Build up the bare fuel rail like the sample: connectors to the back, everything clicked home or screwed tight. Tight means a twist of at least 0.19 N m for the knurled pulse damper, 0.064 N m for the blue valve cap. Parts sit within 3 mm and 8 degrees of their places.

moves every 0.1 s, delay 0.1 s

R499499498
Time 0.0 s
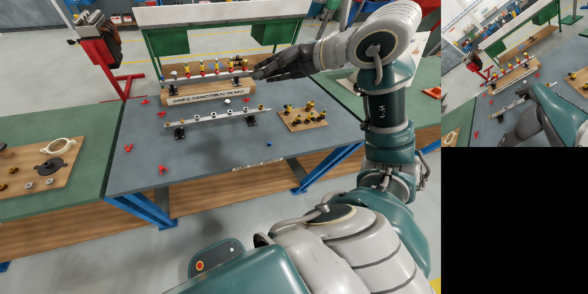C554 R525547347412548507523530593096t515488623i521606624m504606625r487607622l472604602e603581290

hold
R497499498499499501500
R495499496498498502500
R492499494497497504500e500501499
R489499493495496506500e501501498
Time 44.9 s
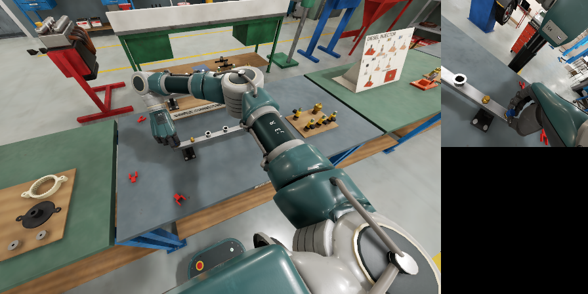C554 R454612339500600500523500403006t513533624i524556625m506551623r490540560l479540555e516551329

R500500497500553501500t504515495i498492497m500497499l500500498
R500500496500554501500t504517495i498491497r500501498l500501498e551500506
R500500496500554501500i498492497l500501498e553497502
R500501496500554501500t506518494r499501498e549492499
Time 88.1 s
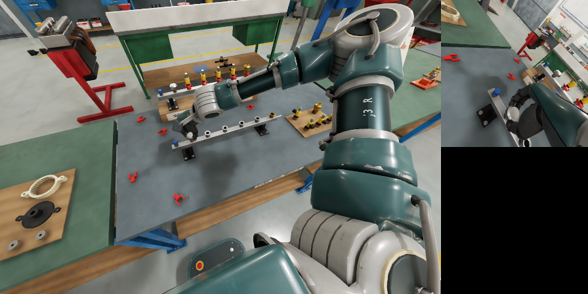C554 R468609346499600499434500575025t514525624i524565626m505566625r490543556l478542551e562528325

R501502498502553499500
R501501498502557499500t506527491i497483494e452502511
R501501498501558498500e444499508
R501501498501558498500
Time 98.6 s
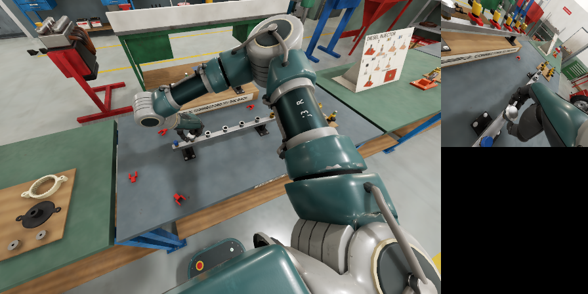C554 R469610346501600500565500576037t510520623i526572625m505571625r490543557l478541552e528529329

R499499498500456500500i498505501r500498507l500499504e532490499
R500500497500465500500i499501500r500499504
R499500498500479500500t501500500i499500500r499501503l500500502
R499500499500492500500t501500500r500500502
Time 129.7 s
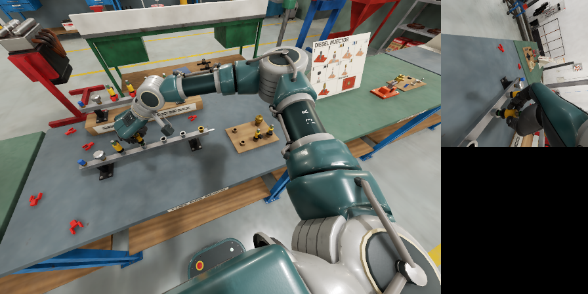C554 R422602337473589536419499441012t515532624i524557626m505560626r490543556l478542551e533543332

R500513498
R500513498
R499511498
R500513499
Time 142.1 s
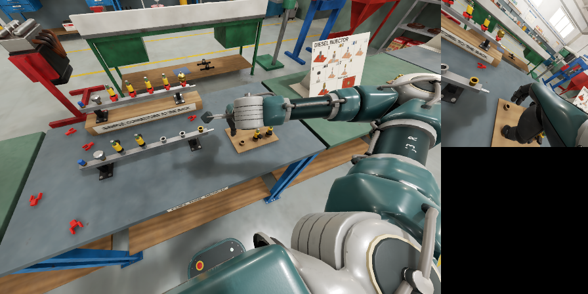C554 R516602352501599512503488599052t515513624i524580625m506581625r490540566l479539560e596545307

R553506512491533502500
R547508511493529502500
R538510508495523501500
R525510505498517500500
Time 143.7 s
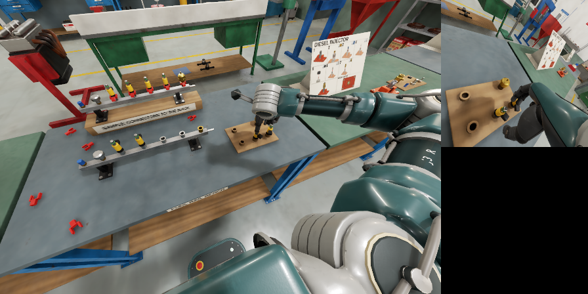C554 R541608357500600500553500585052t515514624i524580625m506580625r490540566l479539560e602548300

R499516505500501499500t500505500i500495500m500495500
R499522507501502499500t500504500i500495500m500495500
R499524506t500504500i500495500m500495500
R499521503i500496500m500495500
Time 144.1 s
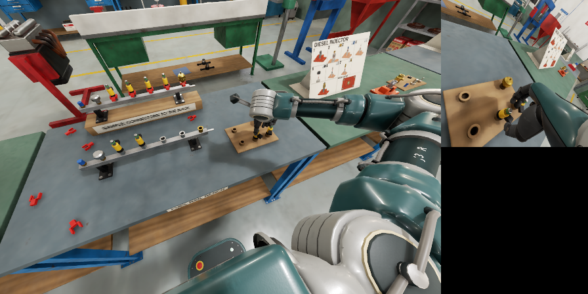C554 R541616360501600500555500584038t515520624i524573625m506573625r490540566l479539560e599550303

R499513500t500504500i500495500m500495500
R499507499t500504500i500496500m500495500
Rt500504500i500496500m500495500
Rt500504500i500496500m500495500
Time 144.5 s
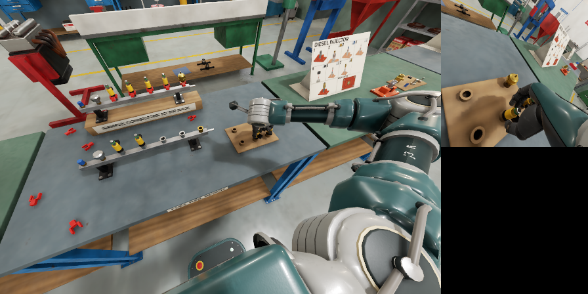C554 R541622361501600500555499584028t515524624i524567625m506567625r490540566l479539560e598551304

R500500499500499500500t500504500i500496500m500495500
R500500499500498500500t500504500i500495500m500495500
Rt500504500i500495500m500495500e500498498
R499499498500499500500t500505500i500495500m500495500
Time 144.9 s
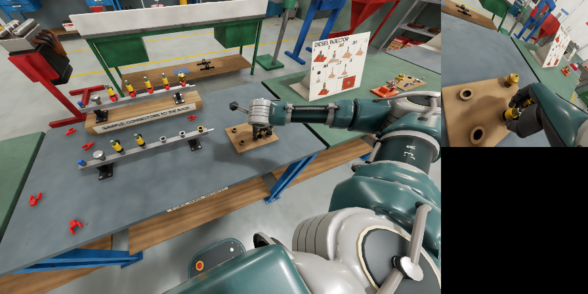C554 R541622361501600500553500585018t515528624i524562625m506560625r490540566l479539560e599550304

R499499498500499500500t500499500i500495500m500500499
R499499498500499500500t500502499i500499499m500499499
R499499499500499500500t501513496i499496498m500494497r500500499l500500499
Rt502524493i498492497m499489496r500500497l501500497
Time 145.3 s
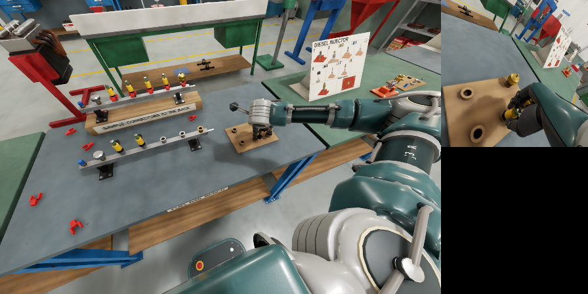C554 R541622361500600500552500585016t515528624i524559625m506559625r490540566l479539560e599550304

Rt502521493i498491497
Rr500500497l501501497
Rt501519493i498490496m500489495r500500497
Rt501520493i498489496l500500498
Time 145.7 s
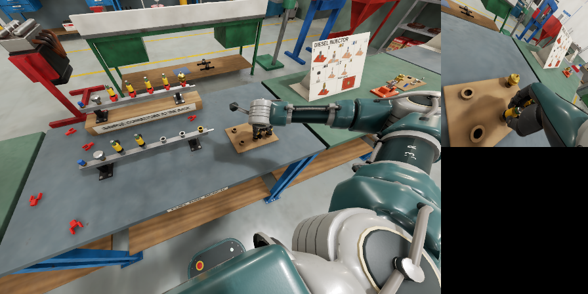C554 R541622361500600500552500586012t516532624i524559625m506559625r490540562l479540556e599550304

R500497498m500488495r500500497l500500498
R499493498500499500500t501521492l500500498
R494487498501495500500t501522492m499488494r500501497l500501498
R487481497502489500500t501523492i497489496l500501498
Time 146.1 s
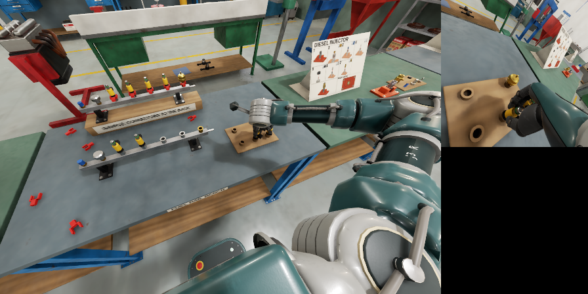C554 R540620361500600500551500586012t516531624i524558625m507559626r490540559l479540554e599550303

R476477494503481500500m499487494l500501498
R465477492505472499500t502525491i497488496r499501499
R457480490506466499500t502525490i498488495l500501499e502495498
R452483490508463499500t502527489i498487494m499486493r500501499e499495501
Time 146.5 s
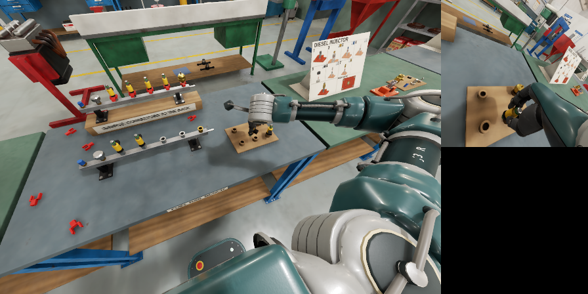C554 R529611359501600506519494598012t516532624i524558625m506559625r490541557l478541551e600548303

R450485490509461499500r500502499e496496503
R449486489508461499500i497488495
R449487489507461498500
R449487489507460497500
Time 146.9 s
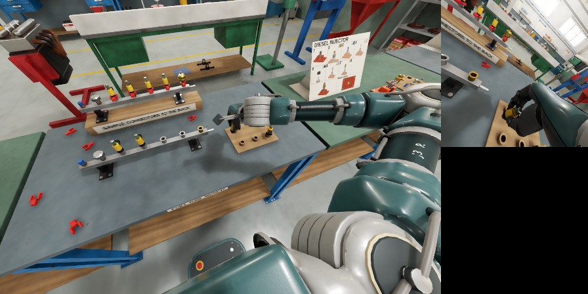C554 R507605356496598517463483591011t515532624i524558625m505558625r490543556l478542551e597546306

R449486490505460497500
R448486490503461496500e477483519
R450487491501462496500e470476521
R452487493499463495500e467475521
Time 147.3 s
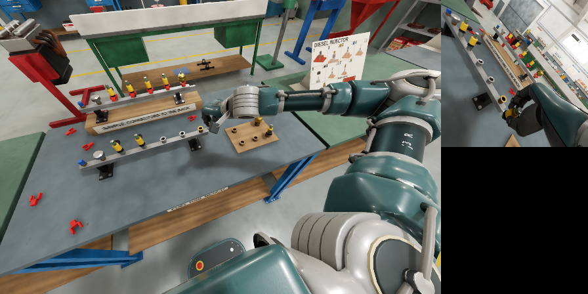C554 R485600352491598520418482554011t515532624i523558625m505558625r490543556l478542551e587540314

R455487494498465494500e461481522
R455487494497466494500e457491523
R454488493496466494500
R452490492495464493500
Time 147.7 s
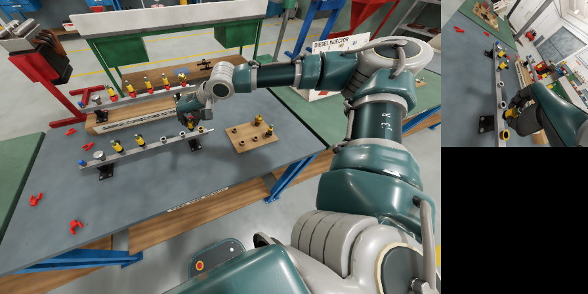C554 R466594350492599512401491506011t515532624i523558625m505558625r490543556l478542551e568535324

R450492492495463493500t501526490i498487495
R454498492495465495500
R463505492496469496500e438516510
R476510494498477497500e454511504
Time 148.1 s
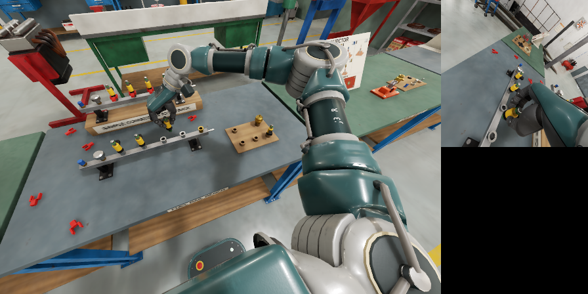C554 R446593346498600501410499456011t515532624i524558625m505559625r490543556l478542551e541541331

R486511496499485499500
R494509498500492500500
R498505499
R499503499
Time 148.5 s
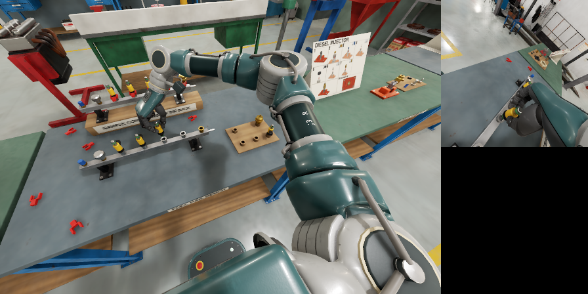C554 R441597345499600500421499439011t515532624i524558625m505559625r490543556l478542551e533544332

hold
R499501499
R500501499
hold
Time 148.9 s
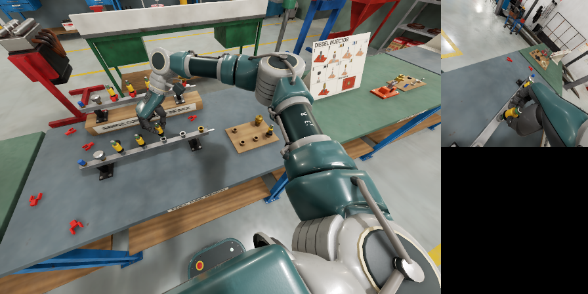C554 R441598346499600500421499439011t515532624i524558625m505559625r490543556l478542551e533545332

hold
R499499498
hold
hold
R499501498
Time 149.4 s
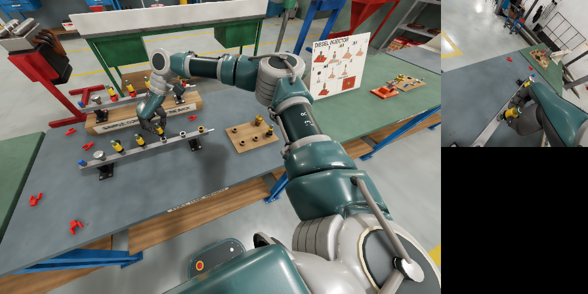C554 R441598346499600500421499439011t515532624i524558625m505559625r490543556l478542551e533545332

R499504498
R499508498500501501500
R499510498
R500512498
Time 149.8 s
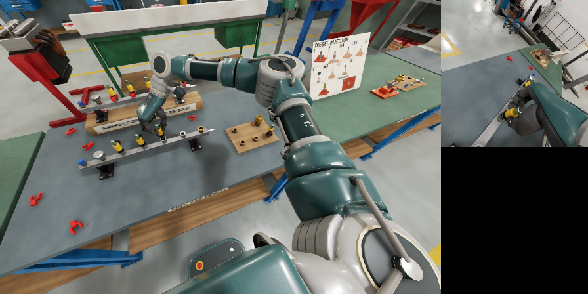C554 R441601345498600500420499440011t515532624i524558625m505559625r490543556l478542551e533547332

R499512498
R499512499
R499512499
R500510498
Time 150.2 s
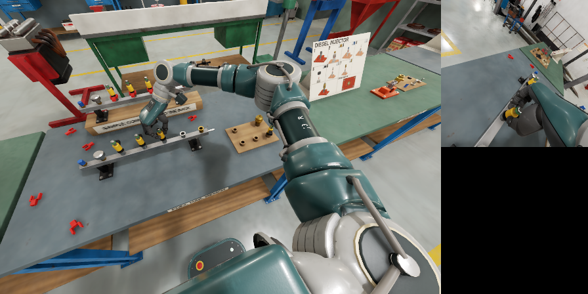C554 R440606346498600500420498440011t515532624i524558625m505558625r490543556l478542551e533549332

R500511498500500500500
R500511498
Rt503527489m501487494
R499506498
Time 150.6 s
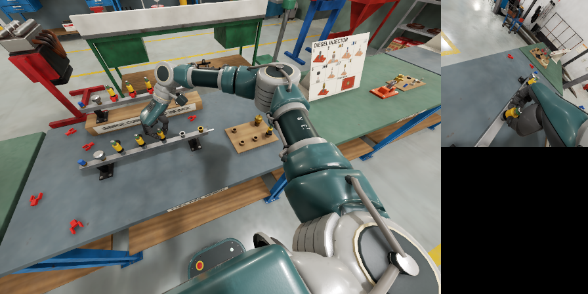C554 R440606346497600501420498440011t515532624i524558625m505558625r490543556l478542551e533550333

R499500498
R500497498e499494500
R500495498e499492500
R500494497e500496500
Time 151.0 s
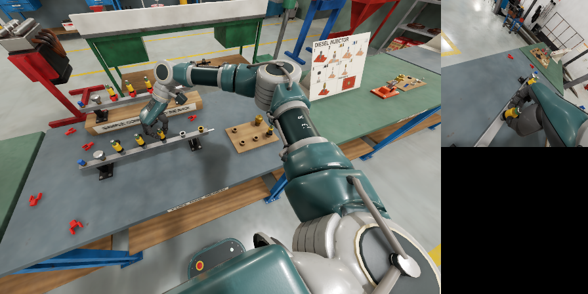C554 R440605345498600500420499440012t516531624i524558625m506559625r490543556l478542551e533548332

hold
hold
R499496497t502522492i498490496m499488494
Rt501509498i499496499m500495498
R499497498t500499500i500501500m500501500
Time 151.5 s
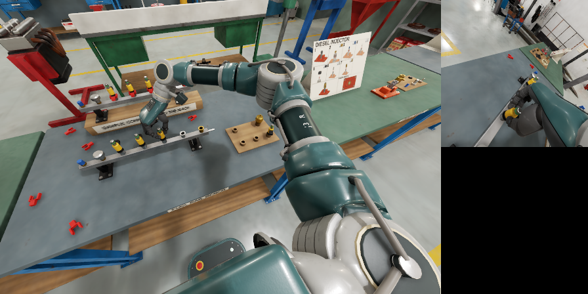C554 R441605345498600500420498440013t515531624i525558625m506559625r490543556l478542551e534548331

Ri500501500
R500494498t500499500i500502500m500502500
R501490499t500499500i500503500m500502500
R503482499501503500500t500496499i500506500m500506499r500499501l500500501
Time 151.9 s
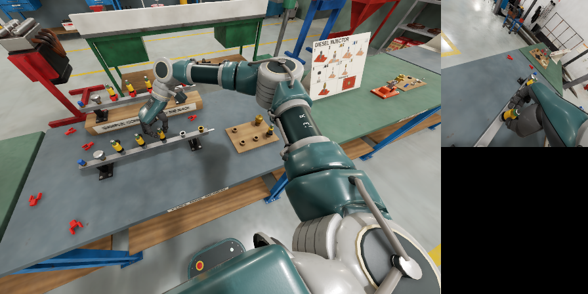C554 R440602345497600500420498440018t515528625i525560625m506561626r490543556l478542551e534547332

R507476500501508500500t500491499i500511500m500511499r500498504l501498503
R517476501501517501500t500487500i500515500m500515500r500499503l501497504
R527482503502525502500t500489500i499514500m500513500r500499506l500499504e548481494
R537491504503533504500m500508500l500499503e558479489
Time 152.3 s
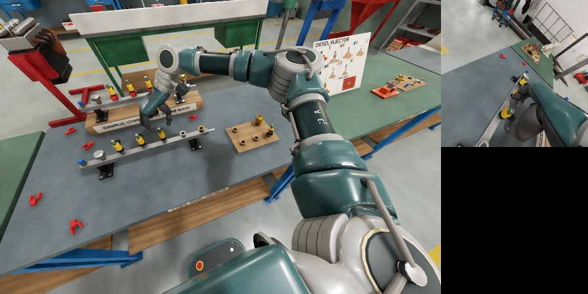C554 R448593347496600503408498460046t515516624i524576625m506577625r490541560l478540555e547540330

R541498504504537506500t500497500e562480483
R540503504504536506500r500500502l501500502e554482480
R536504504504533506500r500500502
R533504503503532506500r500500502l500500502
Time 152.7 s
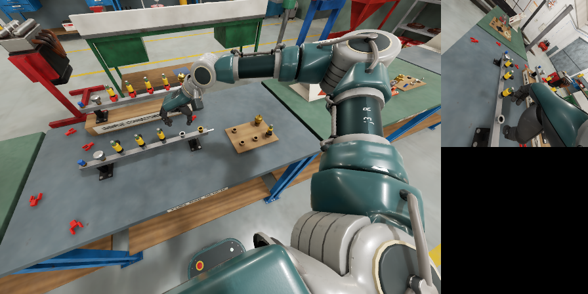C554 R464593350492599512401490511052t515513624i524580625m506580625r490541564l479539558e570531322

R532504502502531507500e536504482
R533504503503531507500r500499501l500500501e535517484
R537504505503534507500e532522484
R540503506502538508500e528522484
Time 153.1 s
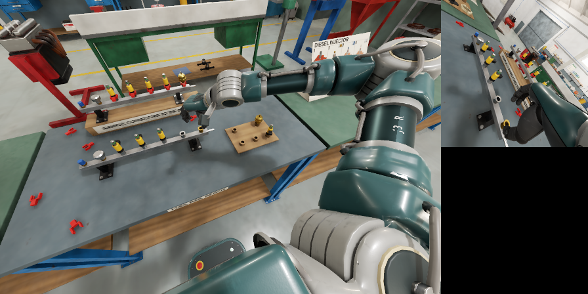C554 R480595352489597520419480555052t515513624i524580625m506580625r490540566l478539559e585536315

R542504506501540508500e524520485
R543504507500541508500e517515488
R543505508499541507500e511511492
R543505508497540506500e508507494
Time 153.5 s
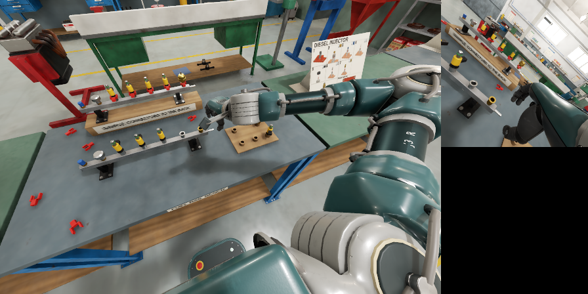C554 R498597355491596526467473590052t515513624i524580625m506580625r490540566l478539559e593543310

R544505508495540505500e503504497
R544504508494540505500e500501499
R543504508493541504500
R543505508492541503500
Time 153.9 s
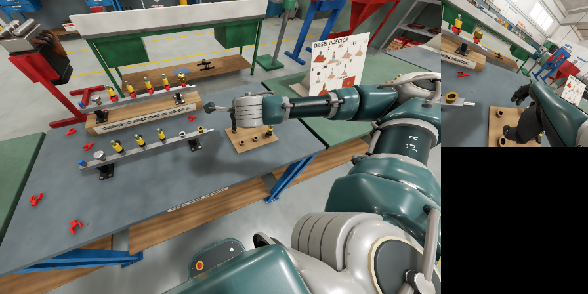C554 R518600359496598521526481595052t515513624i524580625m506580625r490540566l478539559e594544309

R543504508492540503500
R543504508491540502500
R543505508491540502500e498500502
R542506508492540502500e496498503
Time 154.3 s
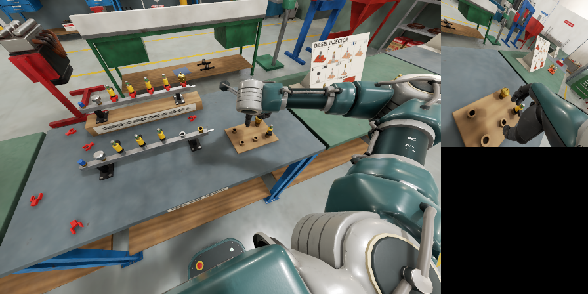C554 R537602362500599510575494565052t515513624i524580625m506580625r490540566l478539559e594545309

R539507507493537502500
R534508506494534501500
R526509504495526500500
R516509502497518500500
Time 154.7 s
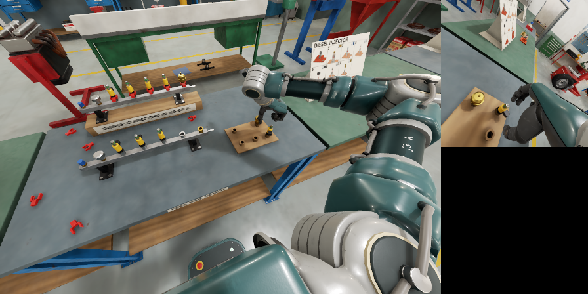C554 R552606364500600501597500522052t515513624i524580625m506580625r490540566l478539559e593546310

R508507500499510500500
R502504499500504500500
R500502498
hold
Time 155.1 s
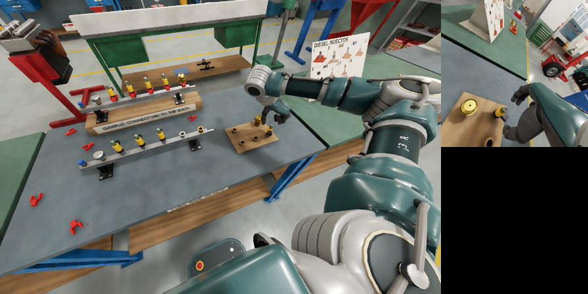C554 R554608365500600500599500513052t515513624i524580625m506580625r490540566l478539559e592547310

hold
R499499499
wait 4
R501504500t500505500i500496500m500495500
R502509502500501500500
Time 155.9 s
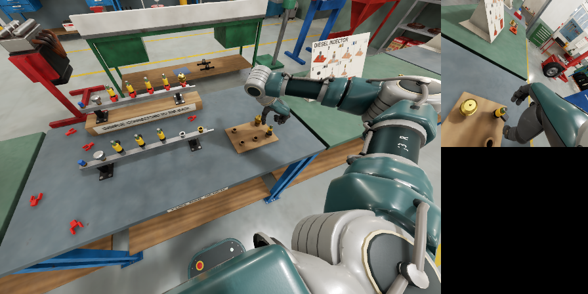C554 R554609365500600500599500513050t515514624i524579625m506579625r490540566l478539559e592547310

R504517503t500505500i500495500m500495500
R504523504500501500500t500504500i500496500m500495500
R504524503t500504500i500496500m500495500
R502521502t500504500i500496500m500495500e496504503
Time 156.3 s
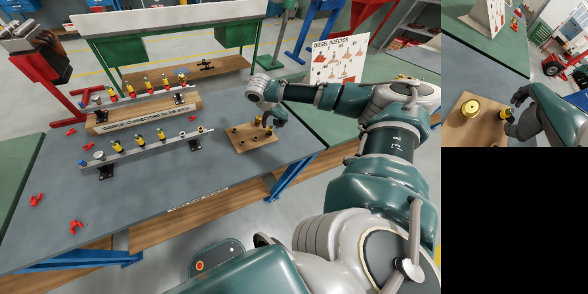C554 R556618367500600500599500512038t515520624i524573625m506572625r490540566l478539559e591550311

R501514500t500504500i500496500m500495500e497500502
R500508499t500503500i500496500m500495500e499501501
Rt500504500i500496500m500495500
R499500498500499500500t500504500i500496500m500495500
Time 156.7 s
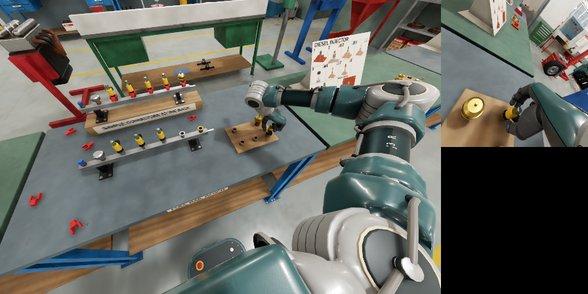C554 R557623367500600500599500512028t515524624i524568625m506565625r490540566l478539559e590550312

Rt500504500i500496500m500495500
R500499498500499499500t499504500i500496500m500495500
R500499499500499500500t499504500i500496500m500495500
R499499499500498500500t500504500i500496500m500495500
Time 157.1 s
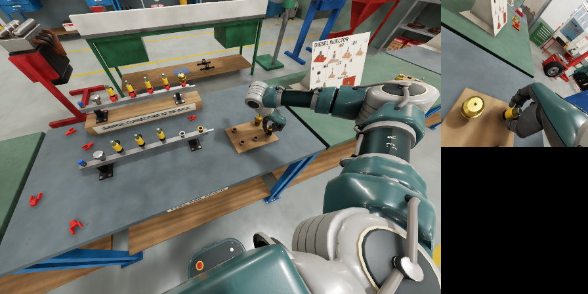C554 R557623367500600500599500513018t515529624i524563625m506560626r490540566l478539559e591550312

Rt500499500i500496500m500500499
R499499499501499500500i500496500m500501499
Ri500496500
Rt500507499i500499500m500497500
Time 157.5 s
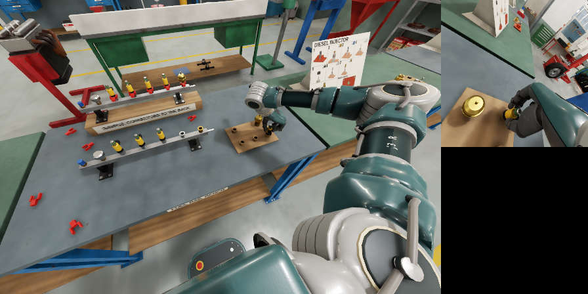C554 R557622367500600500599500515017t515527624i524559625m506560625r490540566l478539559e591550312

Rt501516496i499495498m499493498r500501498l501500498
Rr500500497
Rt502516495i498492497m499491496r500500497l501500497
R499496498500499500500t502518494i498491496m500490495r500500497
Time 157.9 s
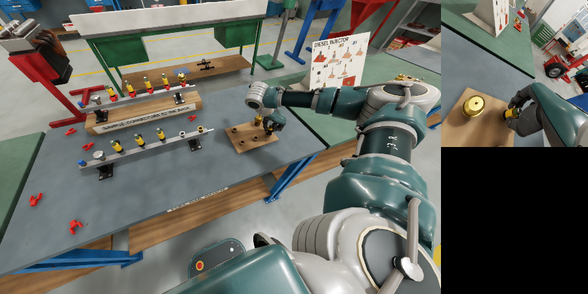C554 R557622367500600500599500515013t515531624i524559625m506559625r490540563l479539557e591550311

R498491498500498500500t502518494i498490496r500500497l500500498
R494484497501493500500t501520493i498490496m500489495r500500497l500500498
R489480495502486499500r500500497l500501498
R480480492503477499500t502522492i498489496m499488494r500501497l500501498
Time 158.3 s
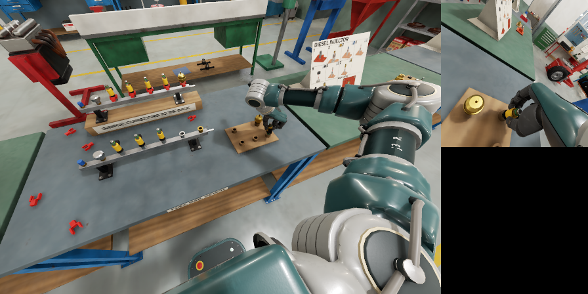C554 R554617367500600502597499526013t515531624i523558625m506559625r490540560l479540554e592548310

R473483489504469498500t502523492l500501498
R469486485506464497500m499487494r500501498l500501498
R467489482507463497500t502524491i498488495e512498488
R467491480507462497500t502527490i498487495m500486493r499501499l500501499e513500486
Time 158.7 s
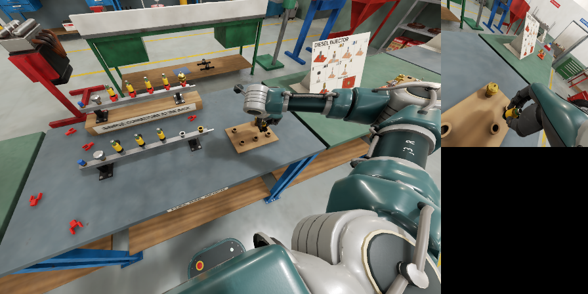C554 R542611362502599510571492569012t515531624i523558625m505559625r490541557l478541552e597548306

R466492479507462497500e512501486
R466493479507462496500r500501499e513503486
R466492479507462496500r500501499e514503484
R466492481506462495500e511503486
